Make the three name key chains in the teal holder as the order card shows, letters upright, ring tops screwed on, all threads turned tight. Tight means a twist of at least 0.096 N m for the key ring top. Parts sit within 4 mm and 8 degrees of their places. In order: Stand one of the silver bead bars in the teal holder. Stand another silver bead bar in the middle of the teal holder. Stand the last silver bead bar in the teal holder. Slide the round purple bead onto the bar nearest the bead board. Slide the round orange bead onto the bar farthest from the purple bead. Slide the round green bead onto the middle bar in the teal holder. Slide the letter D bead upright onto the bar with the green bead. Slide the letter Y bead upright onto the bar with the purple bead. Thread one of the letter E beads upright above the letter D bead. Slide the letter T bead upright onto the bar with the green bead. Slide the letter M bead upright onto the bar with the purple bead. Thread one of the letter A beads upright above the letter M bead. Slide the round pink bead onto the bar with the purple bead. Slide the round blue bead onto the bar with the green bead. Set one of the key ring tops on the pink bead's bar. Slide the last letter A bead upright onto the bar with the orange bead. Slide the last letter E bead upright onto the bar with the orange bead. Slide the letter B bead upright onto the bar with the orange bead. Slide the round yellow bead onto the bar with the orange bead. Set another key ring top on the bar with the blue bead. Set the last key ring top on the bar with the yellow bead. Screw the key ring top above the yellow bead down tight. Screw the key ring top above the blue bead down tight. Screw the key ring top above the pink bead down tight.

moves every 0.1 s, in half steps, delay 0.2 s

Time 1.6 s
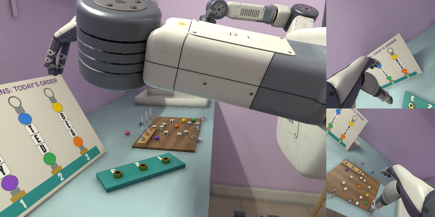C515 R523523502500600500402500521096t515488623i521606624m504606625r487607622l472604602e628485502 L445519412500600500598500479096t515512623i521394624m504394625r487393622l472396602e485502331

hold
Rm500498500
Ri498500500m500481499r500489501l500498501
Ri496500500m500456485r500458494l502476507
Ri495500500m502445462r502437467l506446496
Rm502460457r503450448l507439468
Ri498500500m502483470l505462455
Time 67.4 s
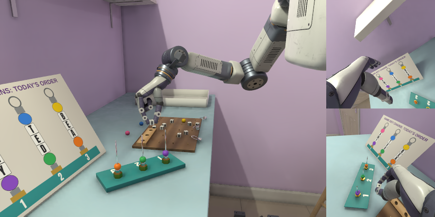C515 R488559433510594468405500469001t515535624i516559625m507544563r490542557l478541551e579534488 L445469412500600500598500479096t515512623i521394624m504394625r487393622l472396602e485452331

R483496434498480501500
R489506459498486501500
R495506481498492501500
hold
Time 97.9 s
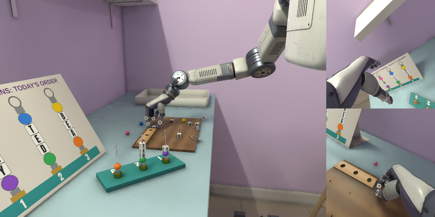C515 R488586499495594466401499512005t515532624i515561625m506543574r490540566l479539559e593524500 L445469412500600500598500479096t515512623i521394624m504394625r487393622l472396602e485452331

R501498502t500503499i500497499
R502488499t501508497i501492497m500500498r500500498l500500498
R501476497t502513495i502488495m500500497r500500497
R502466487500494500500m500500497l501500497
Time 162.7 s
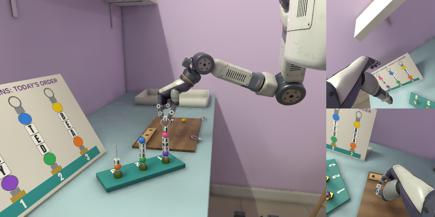C515 R500565463485594469410500543003t515533624i517557626m507545563r490543556l478542551e609544472 L445469412500600500598500479096t515512623i521394624m504394625r487393622l472396602e485452331

R451480418500464500500t502512496i502487495
R450480414498464501500t501510497i501489496r500500499
R450482416498464501500t501509498i501490497
R452484420498464501500t501510497i501490496
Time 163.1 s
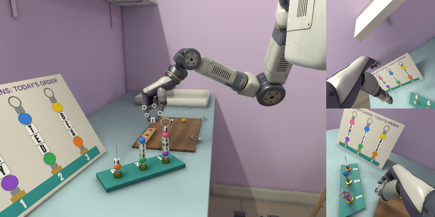C515 R488560442496594466401500513003t515533624i516557626m507545563r490543556l478542551e592545474 L445469412500600500598500479096t515512623i521394624m504394625r487393622l472396602e485452331

R452484421498464501500t502512497i502488496
R454484421501464502500t502513496
R456488425501464502500
R459490428500464500500t501510497i502489496
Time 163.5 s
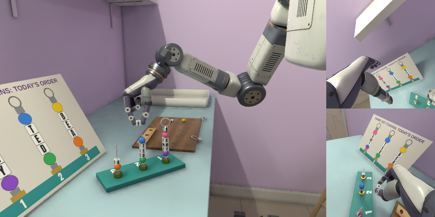C515 R480557426504594465401500489003t515533624i516557625m507545563r490543556l478542551e574545471 L445469412500600500598500479096t515512623i521394624m504394625r487393622l472396602e485452331

R461492433498464501500t501511496i502488495
R466496440498466501500t501512496i502487495
R473504455500472500500t502511496i502489496
R482508468500480500500t502513496i502488496
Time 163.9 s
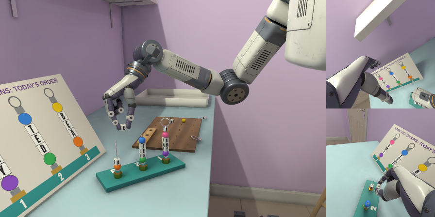C515 R470555409514594468408500460003t515533624i516557625m507545563r490543556l478542551e557541466 L445469412500600500598500479096t515512623i521394624m504394625r487393622l472396602e485452331

R492506484t501511497i501490497
R496502495499498503500t501506499i501494498
Rt500505499i501494498m500500501r500500501l501500501
R500500500500500500500m500500502r500500502
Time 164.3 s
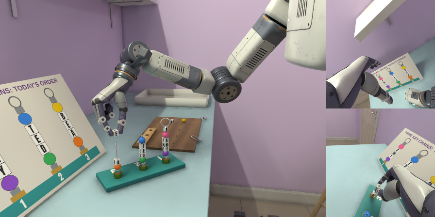C515 R467556403518594470414500449003t516533624i516557626m507545563r490543556l478542551e549538462 L445469412500600500598500479096t515512623i521394624m504394625r487393622l472396602e485452331

Rl501499502
R500500500m500499502
hold
hold
hold
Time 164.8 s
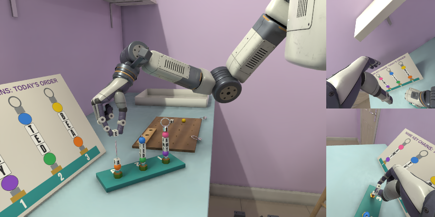C515 R467556403517594470414500449003t515532624i516557626m507544565r490543558l479541553e549539461 L445469412500600500598500479096t515512623i521394624m504394625r487393622l472396602e485452331

R500506500500498500500
R499512498499496498500
R501514497
R501514497497498499500
R501518497
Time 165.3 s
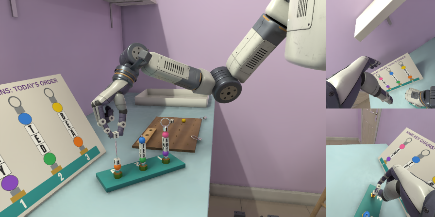C515 R467557403518594470415500447003t515532624i516557626m507544566r490543558l479541553e549539461 L445469412500600500598500479096t515512623i521394624m504394625r487393622l472396602e485452331

R500524500
R500538500
R500548500
R500548500
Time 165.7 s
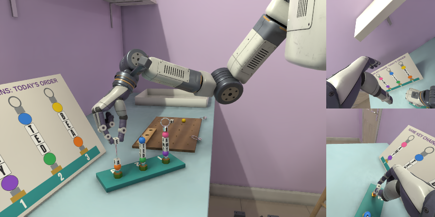C515 R467562403519593469415500447003t515532624i516557626m507544566r490543558l479541553e550539461 L445469412500600500598500479096t515512623i521394624m504394625r487393622l472396602e485452331

R500538500t501505499i501496499r500499501
R500522500t500502500i500499500r500499500
R500510500t500499500i500501500r500500499
Rt500497500i499503500r500501499
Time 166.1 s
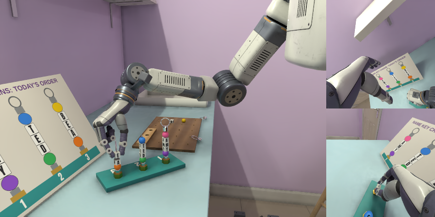C515 R467571402519593469415500447003t515532624i516558626m507544566r490542558l479541553e552541460 L445469412500600500598500479096t515512623i521394624m504394625r487393622l472396602e485452331

Rt500495500i499505500
Rt500493500i499509500m500499503r500500502l500499502
Rt500497500i500506500m500498504l501498503
Rm500498504r500497504l500499505
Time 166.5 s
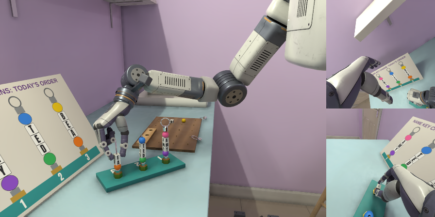C515 R467572402519593469415500447009t515528625i515562626m507544566r490543558l479541553e553541459 L445469412500600500598500479096t515512623i521394624m504394625r487393622l472396602e485452331

R499498504t500502500m500500502r500499503
R497490522500504500500m500500502
R495484546500510500500m500500502r500500502l501500502
R508488574500518500500r500500502
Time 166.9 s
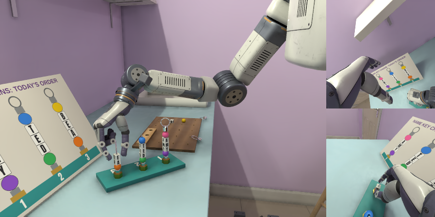C515 R467572403519593469415500447013t515526625i515567626m507542570r490540562l478539557e553541460 L445469412500600500598500479096t515512623i521394624m504394625r487393622l472396602e485452331

R523494594500522500500m499501502r500500502e552508543
R533498603502524499500r500500502
R536500604502524499500
R536502604500522500500m500501501
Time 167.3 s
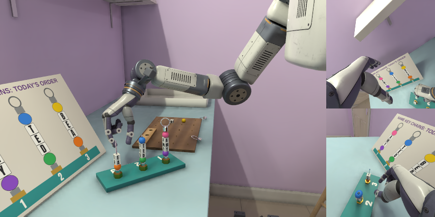C515 R469569420514593467409500459012t515527625i515567626m506542573r490541564l479539559e559542467 L445469412500600500598500479096t515512623i521394624m504394625r487393622l472396602e485452331

R537504603500522500500m500501501
R537504603500522500500
R539506603500520500500
R539506603500520500500
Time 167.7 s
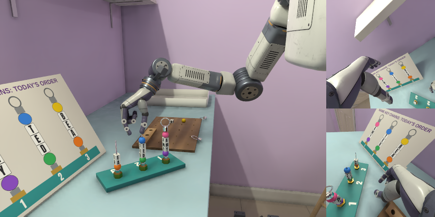C515 R476570440509594466404500473013t515527625i516567626m506543574r490541566l479539559e574541477 L445469412500600500598500479096t515512623i521394624m504394625r487393622l472396602e485452331

R541506600502520499500
R541508600502520499500e556484525
R542510604500520500500
R541510602500520500500
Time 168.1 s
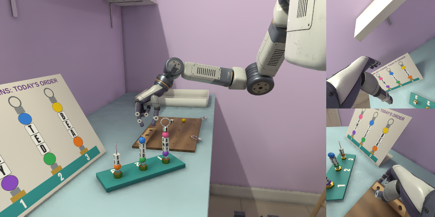C515 R485571464503594465400500490013t515527625i516567626m506543574r490541566l479539559e587538486 L445469412500600500598500479096t515512623i521394624m504394625r487393622l472396602e485452331

R541510602500520500500
R541512602500522500500
R541512602501522497500
R543512601501522497500
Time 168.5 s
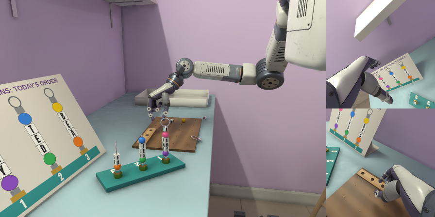C515 R494573487497594465400499506013t515527625i516567626m506543574r490541566l479539559e599534490 L445469412500600500598500479096t515512623i521394624m504394625r487393622l472396602e485452331

R542516600502522499500
R540518594502524499500
R538520588500524500500
R528520566500520500500
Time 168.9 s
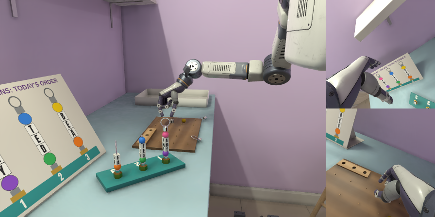C515 R502576506493594466402500520013t515527625i516567626m506543574r490541566l479539559e606530493 L445469412500600500598500479096t515512623i521394624m504394625r487393622l472396602e485452331

R519522542502514499500
R507514519502508499500
R502506506
hold
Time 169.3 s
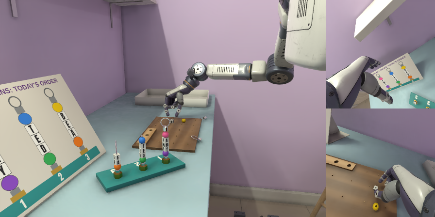C515 R508580521488594468406500535013t515527625i516567626m506543574r490541566l479539559e609529492 L445469412500600500598500479096t515512623i521394624m504394625r487393622l472396602e485452331

hold
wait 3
R498512494500502500500
R497524491500504500500
R497526491501504502500
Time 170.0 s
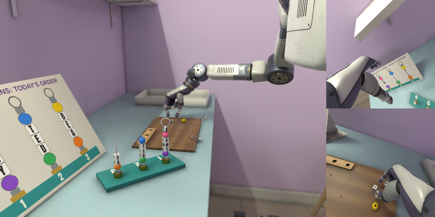C515 R508581521488594468407500536013t515527625i516567626m506543574r490541566l479539559e610529492 L445469412500600500598500479096t515512623i521394624m504394625r487393622l472396602e485452331

R497520492t500505500i500493500
R498514494
Rt500505500i500493500
R500502500t500505500i501493500
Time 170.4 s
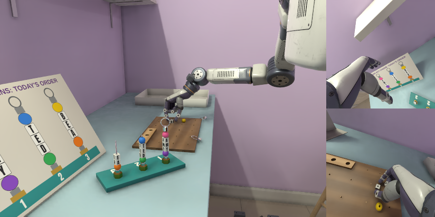C515 R507585519487594468407499538011t515528625i516566626m506543574r490541566l479539559e609532490 L445469412500600500598500479096t515512623i521394624m504394625r487393622l472396602e485452331

Rt500505500i501493500
Rt500503499i501495498
Rt500508497i501491496m500500498r500500499l500500499
R500500500t501513495i502487494m500500497r500500497l500500497
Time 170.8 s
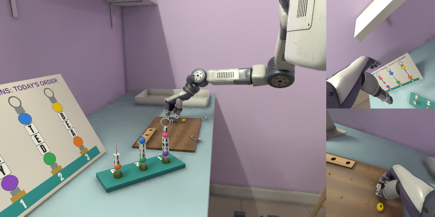C515 R507586519486594469407499538003t515533625i516559627m506544574r490541566l479539559e609532490 L445469412500600500598500479096t515512623i521394624m504394625r487393622l472396602e485452331

R500488500t501514495m500500497l501500497
R499472496m500500497r500500497
R493466479500492500500m500500497r500500497l501501497
R485466459500484500500m500500497
